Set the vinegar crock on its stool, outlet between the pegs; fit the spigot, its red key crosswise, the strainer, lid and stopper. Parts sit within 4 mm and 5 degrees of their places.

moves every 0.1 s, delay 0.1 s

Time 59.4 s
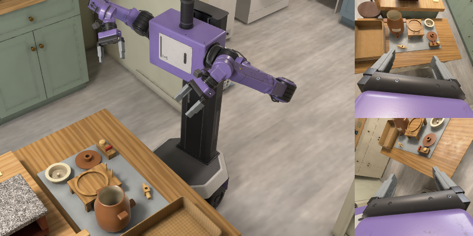C541 R434794677512565425409538518094e405785794 L510786589431566470460501592094e616793629

hold
B501500502
B502500509
B505500518
B508500529
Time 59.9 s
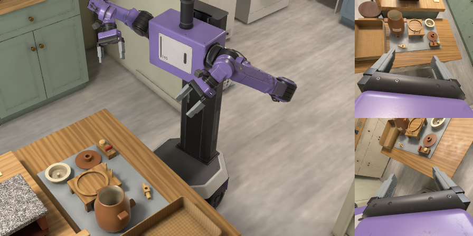C541 R434794676513565425409538517094e404785793 L512786589432566469459501591094e616793630

L501500499 B511500538
R500500498 B513501548
L501500499 B515501555
R501500499 L502500500 B517501563
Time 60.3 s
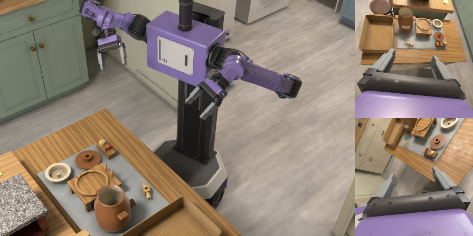C541 R438794662521565427408538507094e396785778 L525786585436566461449501586094e623793636

B518501568
B520501575
B522502580
B523502585
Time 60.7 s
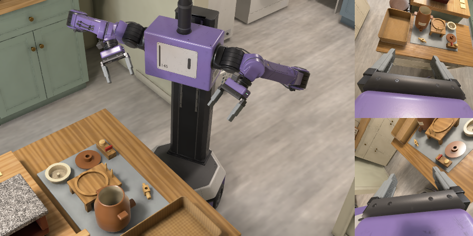C541 R449794641535565432408538489094e385785748 L548786581444566450434501575094e635794650

R501500499 B524502588
L501500500 B524502588
B525502589
B524502590
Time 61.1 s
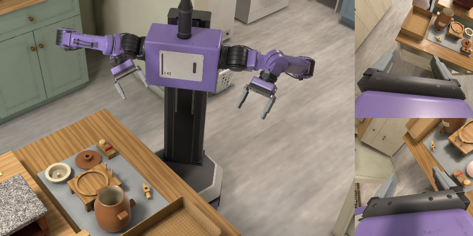C541 R467794617550565443413538467094e380785707 L578786583458566438418500557094e645794671

B524502589
B524502587
B523502583
B522502578
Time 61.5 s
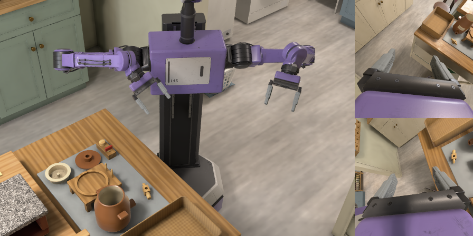C541 R491794599562565456424538447094e385785664 L607786593474566430406500535094e651794694

B520502573
B518502567
B516502560
L499500500 B514501552
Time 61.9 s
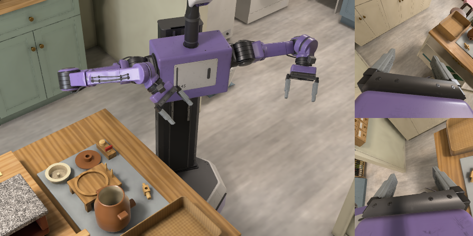C541 R514794588570565470436538433094e397785630 L628786606488566426401500516094e651794714

B512501543
R498500500 B509501534
B507501526
B504501516
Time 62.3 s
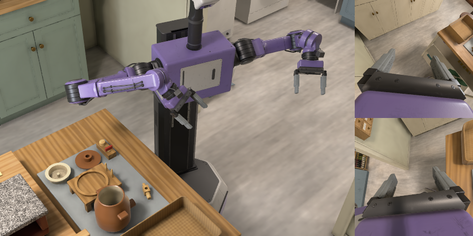C541 R527794584573565478444538426094e408785610 L639786614497566425400500504094e649794726

L499499499
B500501496
B500501487
R499500500 L499500500 B500501476
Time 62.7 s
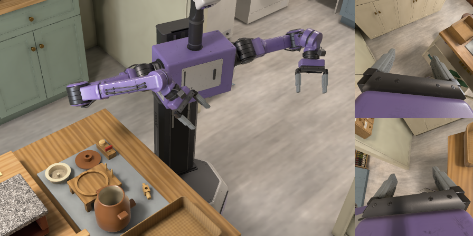C541 R528794584573565479445538426094e410785607 L640786615498566425400500503094e649793728

R499500499 L499500499 B500501466
B500501456
L499500499 B500501448
R498500500 B500501440
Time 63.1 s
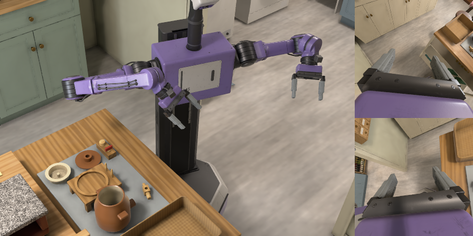C541 R518794583571565472438538431094e403785616 L632786603491566425401500513094e652793717

L499500499 B500501433
B501501426
B501501421
B501501416
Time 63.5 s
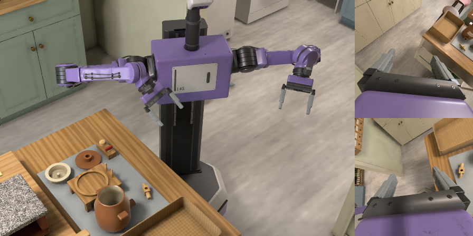C541 R498794585564565459426538444094e392785638 L614786584477566429405500531094e655793693

B500501413
B500501411
R499499501 B501501410
B501501410
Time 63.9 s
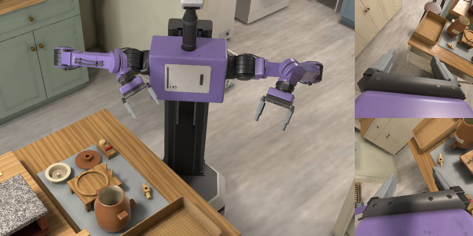C541 R474794594552565445415538463094e384786670 L587786564460566436415500553094e652793661

B501501411
B501501413
B501501418
B501501422
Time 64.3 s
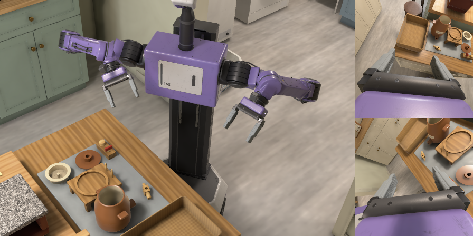C541 R453794607538565434409538485094e384786703 L555786551446566448430500572094e641793630

L500500500 B501501428
R501500499 B501501434
B501501441
L501500500 B501501449
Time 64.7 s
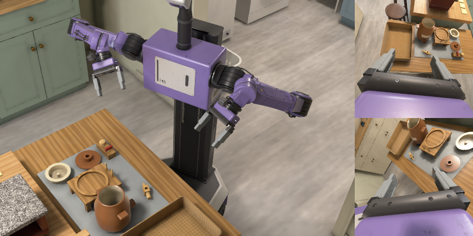C541 R438794622524565428407538503094e390786730 L527786547437566459446501584094e627793606

B501501459
R501500500 B501501468
B501501478
L502500500 B501501487
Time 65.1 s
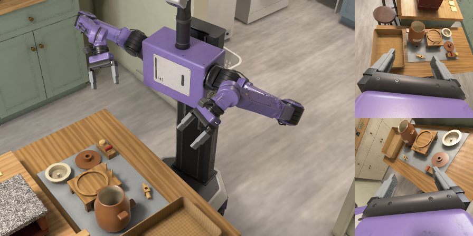C541 R431794631516565426408538513094e396785746 L512786547433566466455501589094e616793594

R501500499
hold
hold
hold
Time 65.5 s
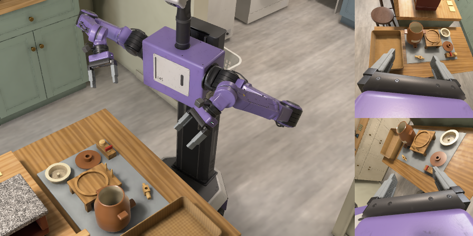C541 R431794632515565425409538515094e397785748 L510786547432566467457500590094e614793591

hold
hold
R502502497 L498500501501500501460 B500500500
R505504493501499501500 L496499503503500502460
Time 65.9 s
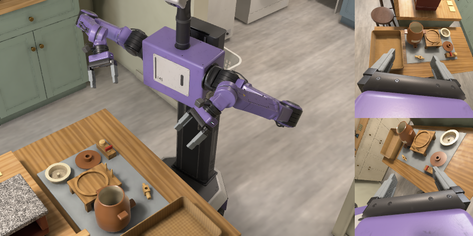C541 R431794632515565425409538515094e397785748 L510786547432566467457501590093e614793591

R509509485502497502500 L492499506506500504460
R514513476502495503500 L487498509509500506474
R520520465503493504500 L482498513513500509500
R526525456504492505460 L477496516517500511500
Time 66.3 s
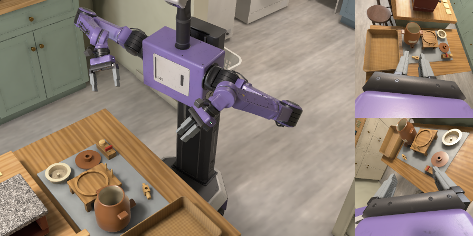C541 R433796627516567427407536513094e396781745 L508785549430565471457494590028e614793591

R531531449505490506460 L474495519520499513500
R533535445505489507461 L473493520522499513500
R535538443505489507500 L474492521524499513500
R535540443504489508500 L474490520524499513500
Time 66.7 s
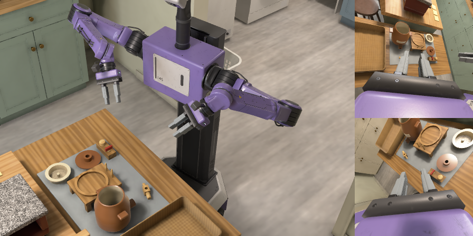C541 R442805613518571432405529505037e393766728 L500784554422560482458471586028e613791590

R534542444504489508500 L475489520525499513500
R534544445504488508500 L476489519525498512500
R533546446504488508500 L477488518525498512500
R532548447503488508500 L478487517525498511500
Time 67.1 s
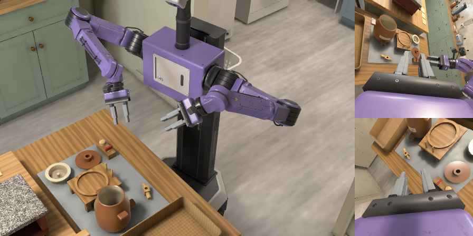C541 R452818596519576438402521495037e396758702 L493781560415552496462445574028e611789588

R531549448503488508500 L479486515525498510500
R531551449503489509500 L480486514525498510500
R530552450503489509500 L481485513526498509500
R529553451502489509500 L481485512526498509500
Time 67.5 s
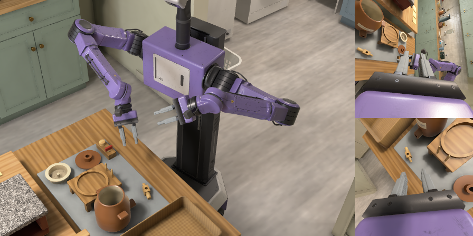C541 R461832581520580444402513484037e403760679 L486777565410543506468424557028e609787586

R527553453502489509500 L482484510526498508500
R526551456502489508500 L482484509526498508500
R522545461501491507500 L483484507526498508500
R519538468501492506500 L484484506526497507500
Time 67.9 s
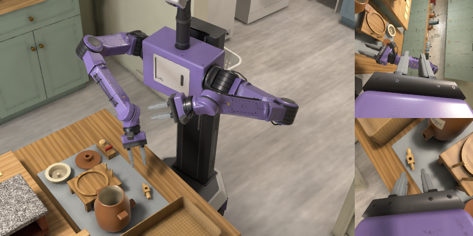C541 R469848567519584448404505473037e414768661 L481772568406532514474409534028e607784585

R514527476500494505500 L485484505527497507500
R509519483 L485484504527497506500
R505510490 L485484502527498506500
L485484500527498505500
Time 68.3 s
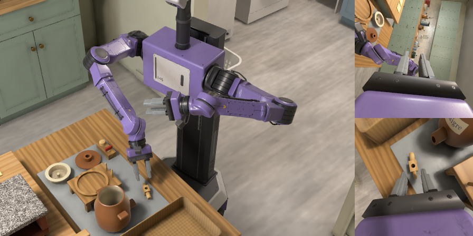C541 R474857560518585450405501468037e421776652 L476768569404521519480402507028e605782583

L485484499526498505500
L486484498526497505500
L487485497526497505500
L487486495527497505500
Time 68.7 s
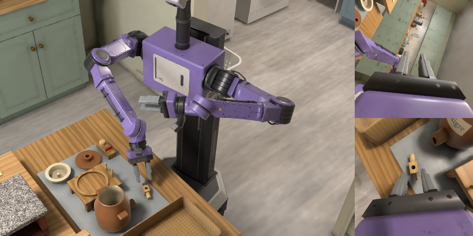C541 R474857559518585450405500467037e422777651 L472763569403510521486403479028e603780581

L487486493527497504500
L487487491527497504500
L487487490527497504500
L488488489527497504500
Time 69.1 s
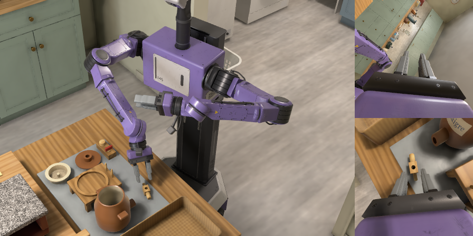C541 R474857559518585450405500467037e422777651 L468759566402500519491412453028e600779580

L488488488527497504500
L488490487527497503500
L488491486527497503500
L488491486527497503500
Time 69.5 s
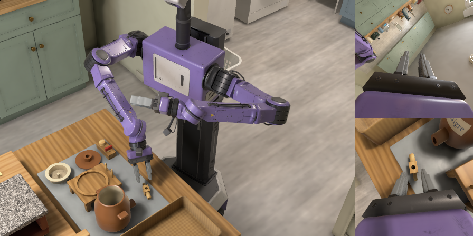C541 R474857559518585450405500467037e422777651 L464756563402491515496428430028e598778578

L489492484527496503500
L489493483527496503500
L489495482527496503500
L489496482527497503500
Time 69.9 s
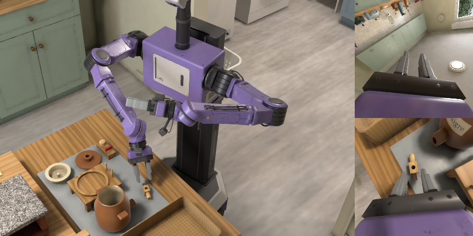C541 R474857559518585450405500467037e422777651 L461753558401485508500450413028e595778576

L489497480527496503500
L489498480527496503500
L490499479527496503500
L490500479527496503500
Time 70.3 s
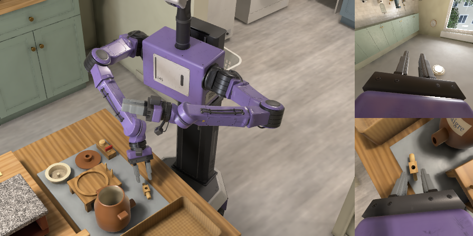C541 R474857559518585450405500467037e422777651 L458752552402481500505476403028e592779574

L490501478527496503500
L491502478526496503500
L493502483519497502500
hold
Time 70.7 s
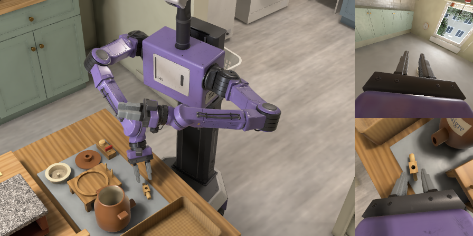C541 R474857559518585450405500467037e422777651 L455753546403479490509504401028e588781572

hold
hold
hold
L498501494508498501500
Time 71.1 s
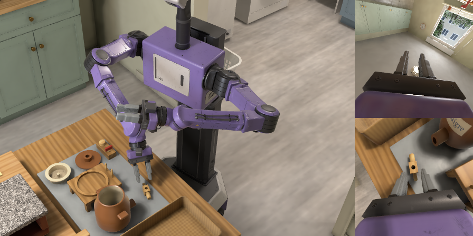C541 R474857559518585450405500467037e422777651 L454753544403479488510510401028e587782571

R499501501 L495503487516496502500
R499501501500499501500 L493506481523495503500
L492508477526495503500
R500500500 L492509476526495503500
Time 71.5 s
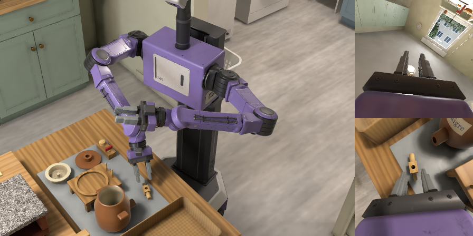C541 R474858559517585450406500467037e422777651 L453754540404479481513525404028e585785570

R500500500500500500500 L492510476526494504500
L493511476526494504500
L493513477527493504500
L494514475527493504500
